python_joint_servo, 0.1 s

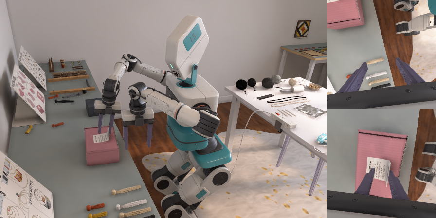R joints 116 10 -105 82 -72 80 -21, 502 -4 119, 16 0 -99, -99 0 -16, 42. L joints 140 56 -115 110 121 -98 -41, 381 276 202, 0 0 -100, -100 0 0, 88. Torso joints 194. Base. Camera 577 1277 907, -26 -85 -46, -96 27 4
right.servo_j([2.020, 0.170, -1.837, 1.439, -1.258, 1.401, -0.366])
right.gripper.move(0.042)
left.servo_j([2.452, 0.984, -2.013, 1.915, 2.105, -1.717, -0.711])
left.gripper.move(0.088)
torso.move(0.194)
base.move(0.000, 0.000, 0.000)

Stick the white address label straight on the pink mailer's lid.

right.servo_j([1.947, 0.139, -1.826, 1.308, -1.180, 1.469, -0.464])
left.servo_j([2.451, 0.984, -2.013, 1.914, 2.106, -1.717, -0.712])
